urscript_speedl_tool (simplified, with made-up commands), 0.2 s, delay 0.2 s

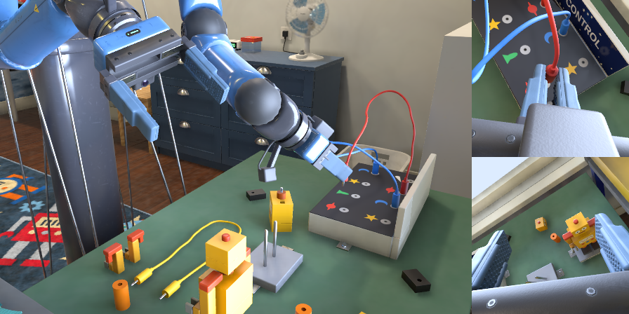R -59 127 469, 64 58 -50, -73 26 -63, 94. L 194 310 697, 71 65 25, 32 2 -95, 12. Base. Camera 444, 0 38 93, 100 0 0

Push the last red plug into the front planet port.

right: speedl(in_tool([0.000, 0.000, 0.003, 0.00, 0.00, 0.00]), a=5)
right: rq_move(0)
left: speedl(in_tool([-0.038, -0.002, 0.038, 0.00, 0.00, 0.00]), a=5)
left: rq_move(254)
set_base([0.000, 0.000, 0.00])
